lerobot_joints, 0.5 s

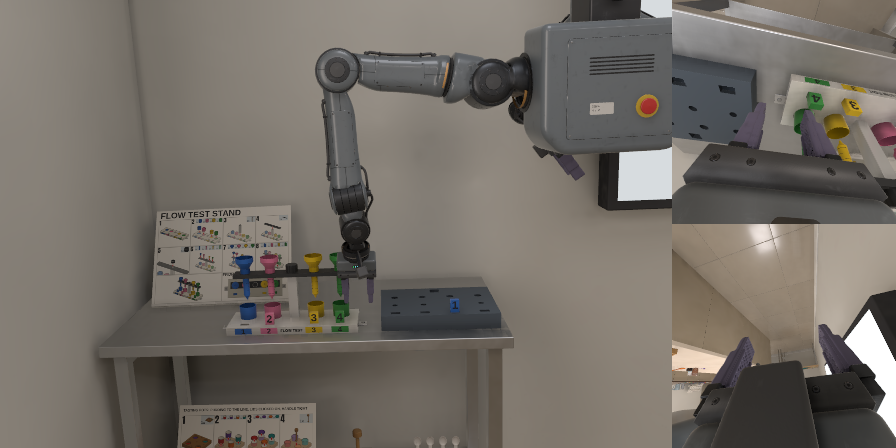R joints 127 -20 -108 117 -72 47 134, 214 -22 367, -11 -57 -81, 98 -18 0, 94. L joints -6 103 -87 112 22 -7 82, 120 557 92, 32 -2 -95, 9 100 1, 50. Torso joints 618. Camera -1440 618 606, 98 -1 -20, -2 -100 -5
{"right_j1.pos": 127.3, "right_j2.pos": -20.3, "right_j3.pos": -108.0, "right_j4.pos": 116.6, "right_j5.pos": -72.4, "right_j6.pos": 46.5, "right_j7.pos": 134.4, "right_grip.pos": 100, "left_j1.pos": -6.3, "left_j2.pos": 103.2, "left_j3.pos": -87.1, "left_j4.pos": 111.7, "left_j5.pos": 22.1, "left_j6.pos": -7.0, "left_j7.pos": 82.5, "left_grip.pos": 53, "t1.pos": 617.8}

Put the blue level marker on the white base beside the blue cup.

{"right_j1.pos": 127.3, "right_j2.pos": -20.2, "right_j3.pos": -108.0, "right_j4.pos": 116.6, "right_j5.pos": -72.4, "right_j6.pos": 46.5, "right_j7.pos": 134.5, "right_grip.pos": 100, "left_j1.pos": -6.8, "left_j2.pos": 99.3, "left_j3.pos": -86.9, "left_j4.pos": 128.7, "left_j5.pos": 22.6, "left_j6.pos": -26.2, "left_j7.pos": 74.7, "left_grip.pos": 53, "t1.pos": 617.8}
